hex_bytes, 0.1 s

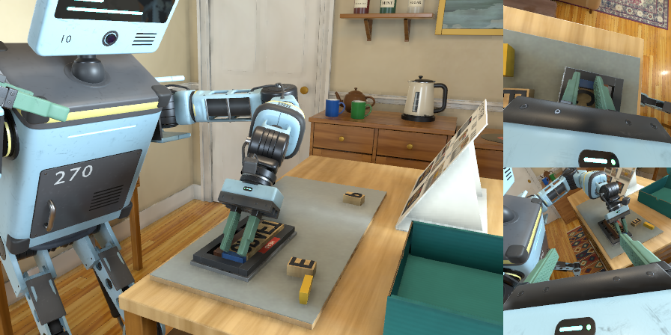R -306 97 624, 59 41 69, 73 9 -68, 110. L -27 369 711, -30 78 -56, -88 0 48, 26. Base. Camera 426, 0 29 96, 100 -1 0

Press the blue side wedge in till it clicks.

8008008008008008000008068007F48008008008A3800800800
